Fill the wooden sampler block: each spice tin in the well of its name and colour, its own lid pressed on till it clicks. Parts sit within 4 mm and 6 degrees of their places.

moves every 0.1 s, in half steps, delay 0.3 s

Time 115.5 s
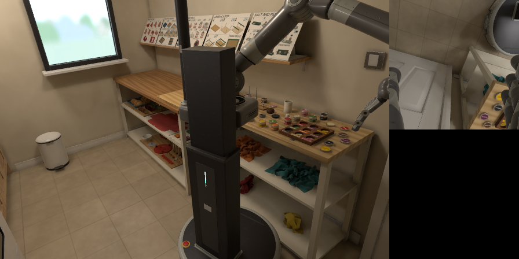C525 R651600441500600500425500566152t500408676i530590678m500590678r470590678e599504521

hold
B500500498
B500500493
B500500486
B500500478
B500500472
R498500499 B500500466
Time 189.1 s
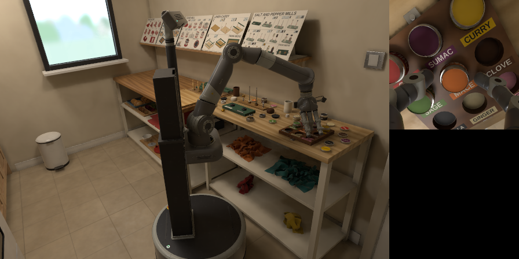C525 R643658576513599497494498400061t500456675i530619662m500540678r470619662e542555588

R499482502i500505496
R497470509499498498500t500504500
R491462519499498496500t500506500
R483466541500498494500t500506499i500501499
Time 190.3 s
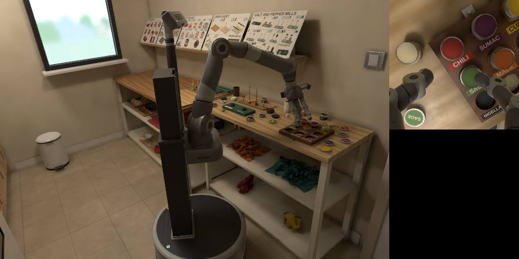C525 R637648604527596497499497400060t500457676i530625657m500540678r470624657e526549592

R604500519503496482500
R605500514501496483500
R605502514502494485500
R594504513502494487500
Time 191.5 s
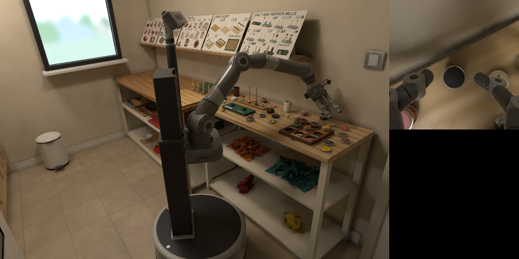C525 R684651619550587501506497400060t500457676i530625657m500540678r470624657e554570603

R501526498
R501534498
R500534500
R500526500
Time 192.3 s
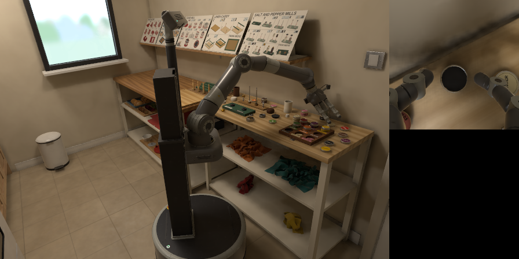C525 R684659618550587501506498400060t500457676i530625657m500540678r470624657e556572604

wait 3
R499498502
hold
R500500500
hold
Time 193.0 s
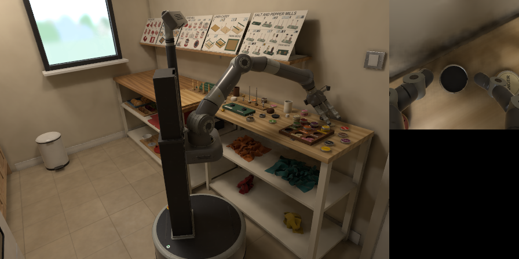C525 R684661618550587501506498400060t500457676i530625657m500540678r470624657e556572604

hold
Rt500504500m500496500
Rt500512500m500488500
Rt500512500
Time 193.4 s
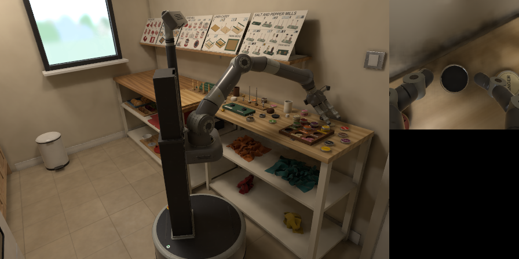C525 R684661618550587501506498400060t500457676i530625657m500540678r470624657e556573604

Rt500511498i500497502m500486497r500498502
Rt500525492i500494505m500465487r500496504
Rt500530488i500493506m500456480r500493506
R500498500t500528489i500492506m500460482r500492506
R500490500t500527490i500492506m500462483r500492506
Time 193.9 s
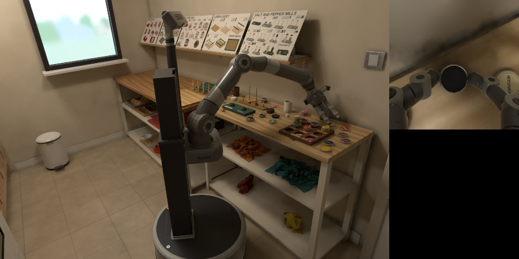C525 R684661618550587501506498400040t500467676i530624658m500530678r470624657e556573604

R499480498t500525491i500492506m500464485r500492506
R495466497t500524492i500492505m500465486r500492505
R490456495500502500500t500523492i500492505m500466486r500492505
R476450484499504502500i500492505m500466487r500492505
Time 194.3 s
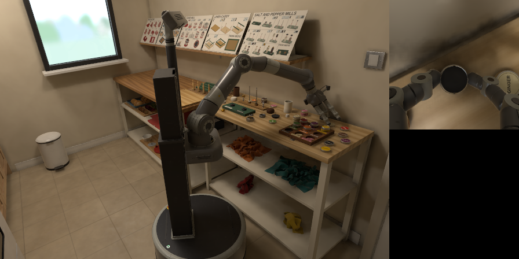C525 R684659618550587501506498400036t500469675i530614666m500529677r470615665e555572604

R458452471499506504500t500522493i500492505m500467487r500492505
R437464457501508504500i500492504r500492505
R421478447499508504500i500495502r500493504
R414490445500510506500i500497501m500468488
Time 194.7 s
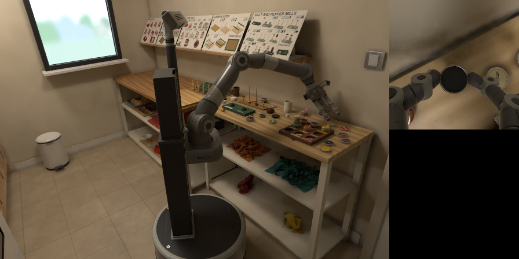C525 R680650616549587499504497400037t500469675i530604672m500529677r470605671e550566602

R412498443500512506500t500521493i500497501
R413500441498512507500
R412500443500510506500
R411500448500510506500
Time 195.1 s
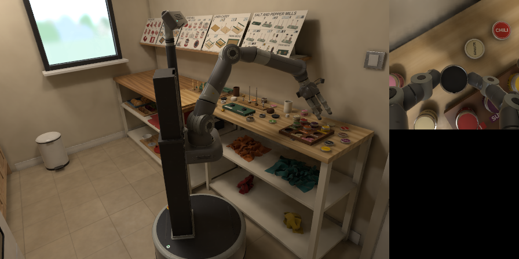C525 R663645604547588497497498400037t500469675i530597675m500529677r470597676e535554596

R409500448498512507500
R408500453498512507500
R407502457500510506500
R418512464500508506500
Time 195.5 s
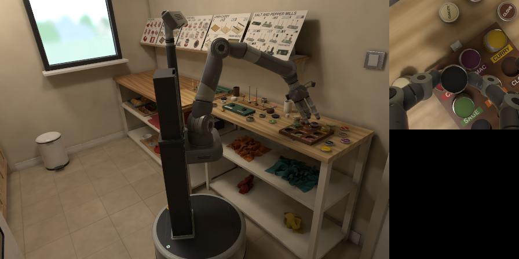C525 R646646593544590494490498401037t500469675i530595676m500529677r470597676e524547589

R433522472500506506500
R457528484499504504500
R476528491
R493518496499502502500
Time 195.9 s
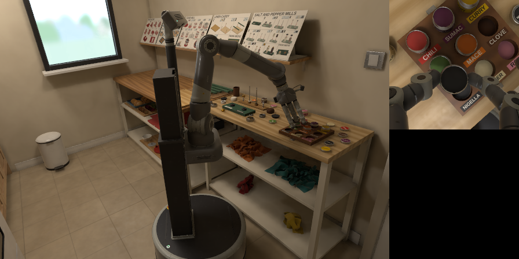C525 R624647583539592491482498402037t500469675i530595676m500529677r470597676e509540572

hold
R500500500
hold
hold
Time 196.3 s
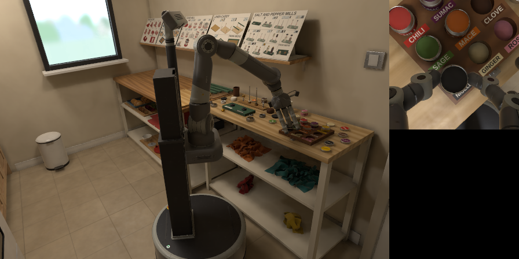C525 R620652581538592490481497402037t500469675i530595676m500529677r470597676e509540572

R502506499
R501512498
R501514498
R500510500
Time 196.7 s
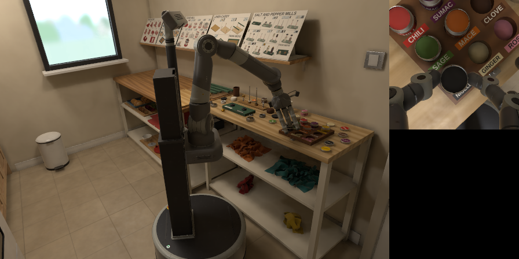C525 R620653581537592490481497402037t500469675i530595676m500529677r470597676e509540572

R500506500
R502504499
R502504499
R502506499499500498500
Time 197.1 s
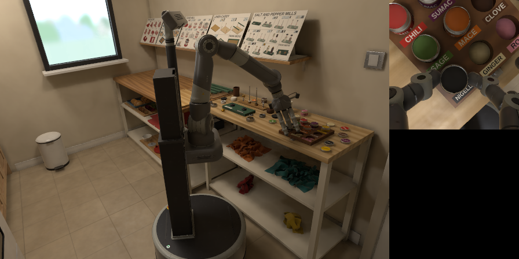C525 R620655581537592490481497402037t500469675i530595676m500529677r470597676e510541574

R498508499498500492500
R496510499498500486500e486498494
R494510502497500484500
R492512502497500484500
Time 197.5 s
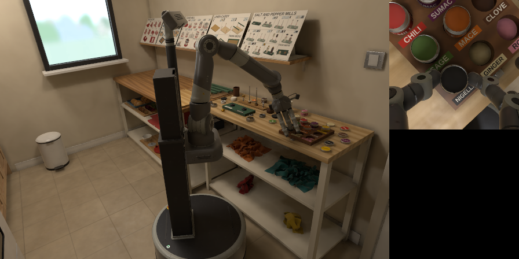C525 R620657580540591489480497402037t500469675i530595676m500529677r470597676e510541574

R496508501
hold
hold
Rt500510497m500483495
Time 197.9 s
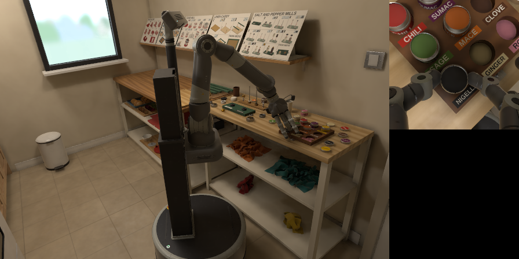C525 R619658581549586489480498402037t500469675i530595676m500529677r470597676e507540573

R498504501t500499500m500499500
Rt500498500m500501500
Rt500497500m500501499
Rt500495500m500502499
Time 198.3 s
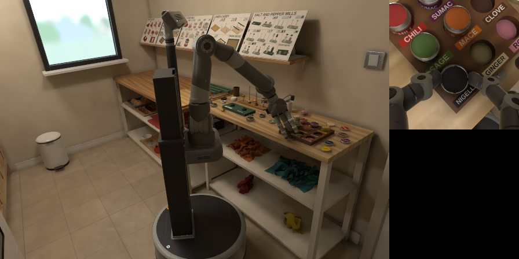C525 R619658581549586489480498402038t500469675i530595676m500531678r470597676e507540572

Rt500490501i500508496m500507500r500508496
Rt500487501i500516491m500509500r500516491
R501502502t500486502i500517490m500506501r500520487
Rt500487501i500516490m500503500r500517488
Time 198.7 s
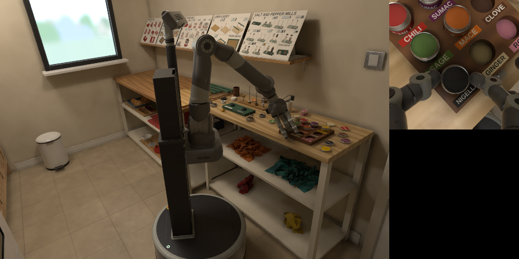C525 R619658581549586488480498402045t500467674i530597675m500535677r470598675e507540572

Rt500489501i500512492
R499502498i500510492r500507494
Rt500497501i500507494r500504496
R499494498t500504500r500503497
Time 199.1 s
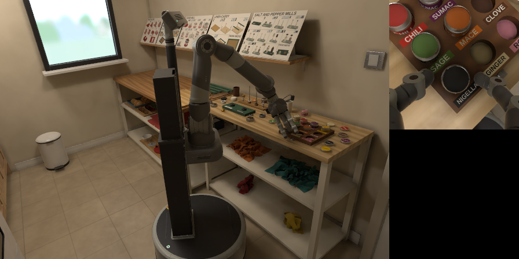C525 R619658581549586489480498402063t500455675i530617663m500541678r470620661e507540572

R500486500t500506500r500505496
R503476503500496500500r500503497
R507468508500492500500r500504497
R517464522500488500500t500502500
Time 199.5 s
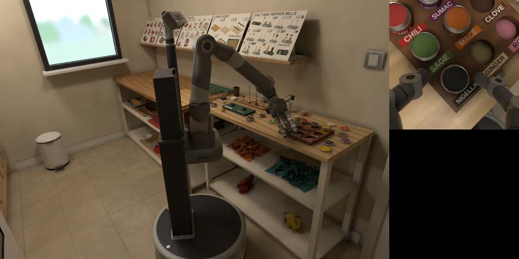C525 R619657581549587488480498402064t500454676i530624658m500541678r470621660e507540571

R528470537500482500500r500501499
R537480552500476500500
R546488561500470500500r500501499
R548494563500466500500
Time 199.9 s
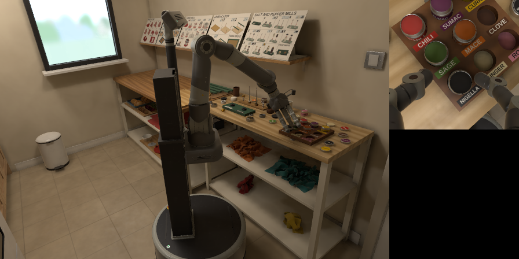C525 R622651585549587492488498401061t500456676i530624657m500541678r470625657e506540567

R548498563500466500500r500503497
R545498559502466499500
R545500557502464499500
R545500557501464498500
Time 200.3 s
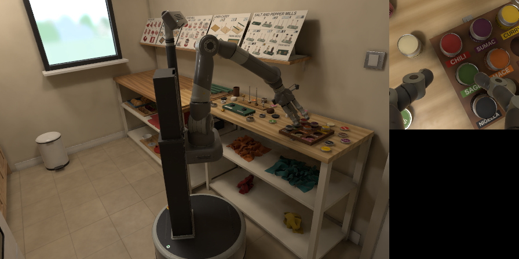C525 R632648598549587503511497401061t500457676i530624657m500541678r470623659e511541578

R545498557501464498500
R545498559502464499500
R547498559502466499500
R548500563502466499500
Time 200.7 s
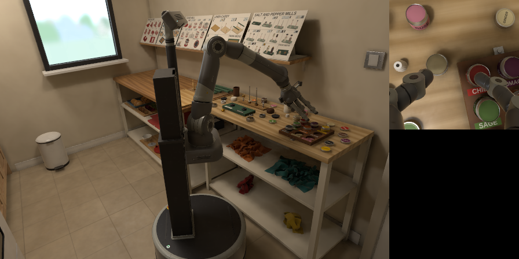C525 R643648613547587517540497409061t500457676i530624657m500541678r470622659e523546585

R549500565502466499500
R548502563502470499500
R545504557502474499500
R535508548502480499500
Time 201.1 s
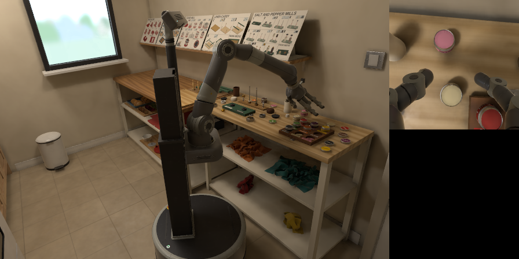C525 R653648628540587529563497422061t500457676i530624657m500541678r470622659e536552589

R526514532502488499500
R514514519501494498500
R506506506499498498500
hold
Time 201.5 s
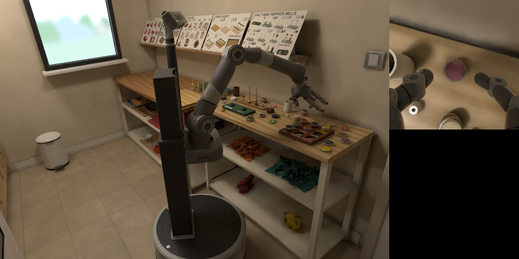C525 R661650638535587535574498432061t500457676i530624657m500541678r470622659e545557591

hold
hold
R503500497
R505504496
R505514496
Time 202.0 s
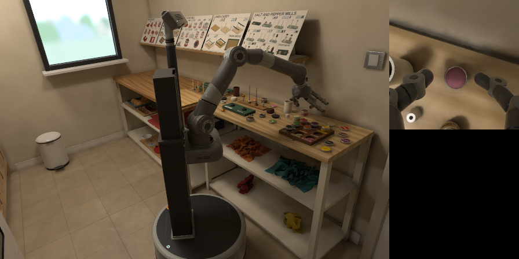C525 R662651639535587536575497434061t500457676i530624657m500541678r470622659e547559592

R502522499
R500530500
R500534500
R499528498
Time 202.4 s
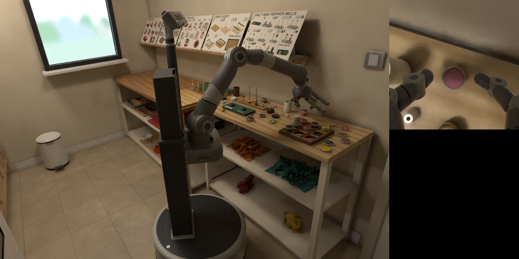C525 R663653639535587536575497434061t500457676i530624657m500541678r470622659e548560592

R499520498
hold
R500502500
hold
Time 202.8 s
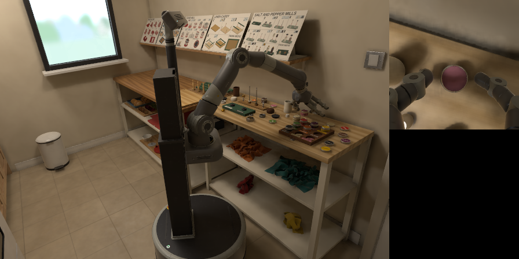C525 R663659639535587536575497434061t500457676i530624657m500541678r470622659e550562593

hold
Rt500504500m500496500r500502498
R500500500t500512500m500488500
Rt500512500
Rt500505499m500494499
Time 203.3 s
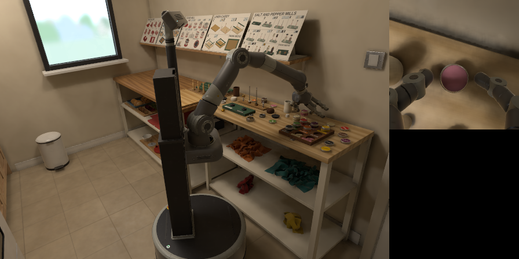C525 R663660639535587536575497434061t500457676i530624657m500541678r470622659e550562593

Rt500518495i500495504m500475492r500500499
Rt500529489i500493506m500458481r500497502
R500498500t500534486i500492506m500452476r500494505
R500490500t500533487i500492506m500454478r500494504
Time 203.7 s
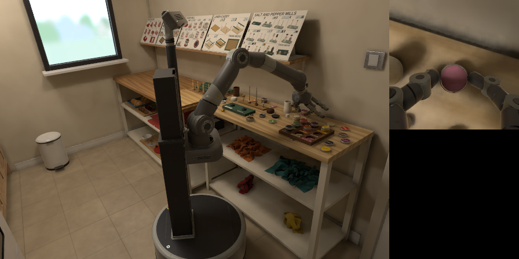C525 R663661639535587536575497434039t500467675i530623658m500529677r470620661e550562593

R499480498t500530489i500492506m500456480r500496503
R498466494t500528489i500492505m500458481r500496503
R497456489t500527490i500492505m500460482r500494504
R491450469499498502500t500525491i500492505m500461484r500497502
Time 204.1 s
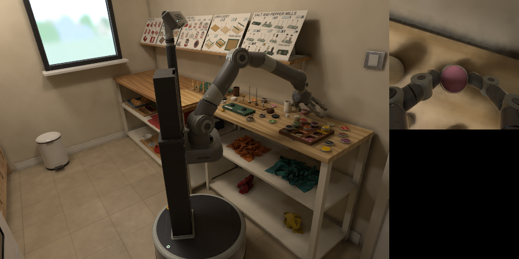C525 R663659639535587536575497434037t500469675i530614665m500529677r470612668e550562593

R486452448i500492505m500462484
R479464423499500502500t500524492i500492504m500463485r500499500
R471480406497500503500i500492504
R471492398497500503500t500523492i500494503m500464485r500498501
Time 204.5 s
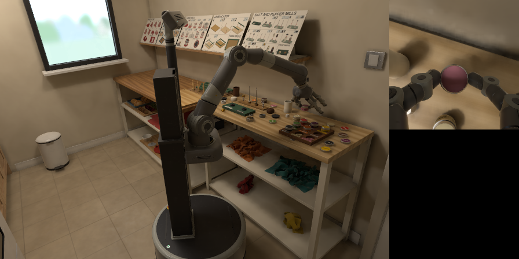C525 R661648632534587535575497434037t500469675i530603672m500529677r470607671e546557588

R471498398497500503500r500495503
R471500398495500504500
R469500399495500504500
R470500396495500506500e482488474
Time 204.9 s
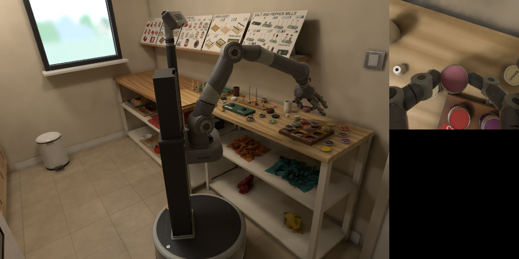C525 R656646613533588534575497434037t500469675i530596676m500529677r470605671e541552581

R472500396m500465486e485490477
R471500398497500503500
R469500399495500504500
R471500398
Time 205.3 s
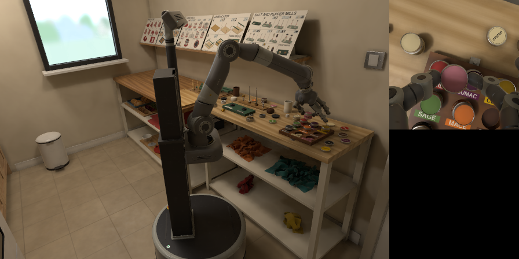C525 R649646590531590531575497434037t500469675i530595676m500529677r470601674e536548574

R472504400497500503500
R475512409497500503500
R480520429
R488526454499500502500
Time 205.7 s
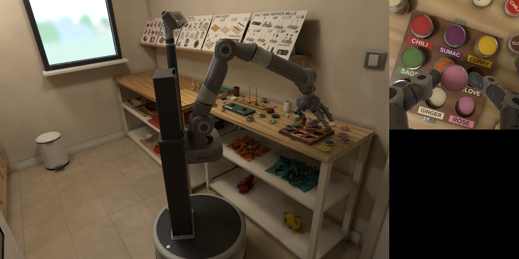C525 R642646564530591529575497434037t500469675i530595676m500529677r470601674e532546566

R492528475
R497520490
R499506498498500501500
hold
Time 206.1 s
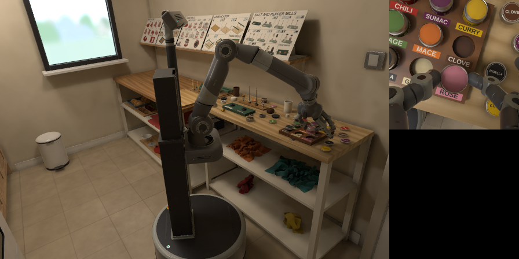C525 R638650553528592528575497434037t500469675i530595676m500529677r470601674e533546564

hold
R500508500
R500514500
R501514502
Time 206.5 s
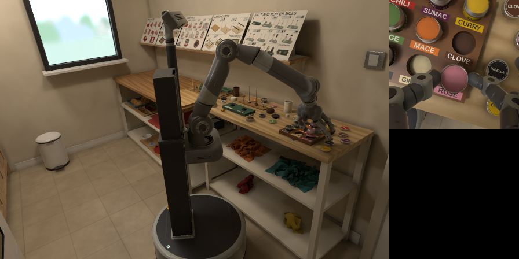C525 R638652553528592528575497434037t500469675i530595676m500529677r470601674e534547563

R501508502
R500506500
R502504499
R502504501
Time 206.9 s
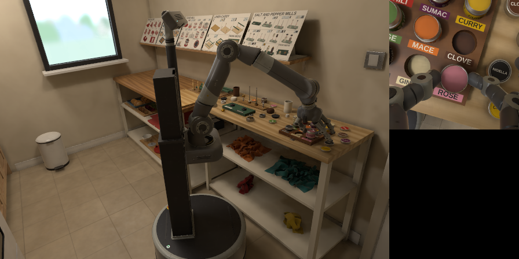C525 R638655553528592528575497434037t500469675i530595676m500529677r470601674e536547564

R501506502
R498508501505500496500
R497510497510500491500
R496512495514500490500
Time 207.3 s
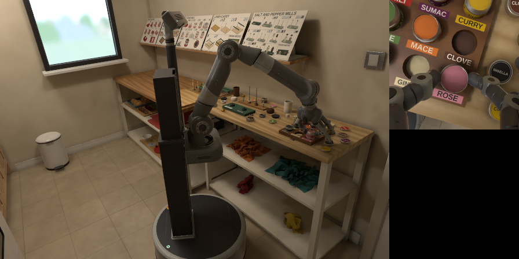C525 R639656553528592528575497434037t500469675i530595676m500529677r470601674e536548564

R497512497512500490500
R497508497506500494500
hold
hold
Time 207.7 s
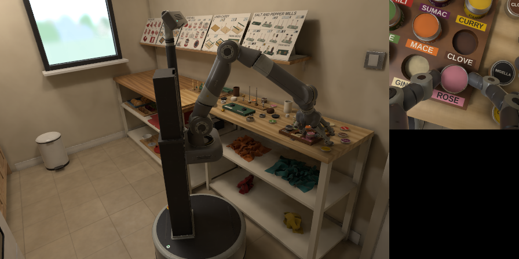C525 R638658552534587535575497434037t500469675i530595676m500529677r470601674e536547561

Rt500517495m500472490
Rt500506499m500490498
Rt500499500m500501500
Rt500498500m500502500
Rt500496500m500502499
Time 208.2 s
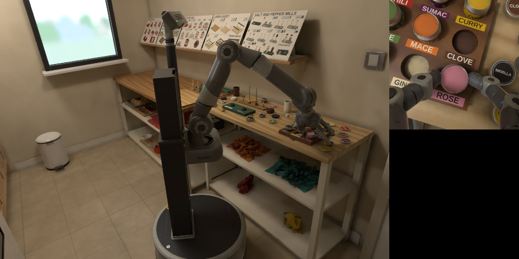C525 R638658552535586536575497434037t500469675i530595676m500529677r470601674e536547560

R500504500500500500500t500495500m500502499
Rt500488501i500514492m500507500r500511493
Rt500487501i500517491r500514491
Rt500486501i500519488r500514491
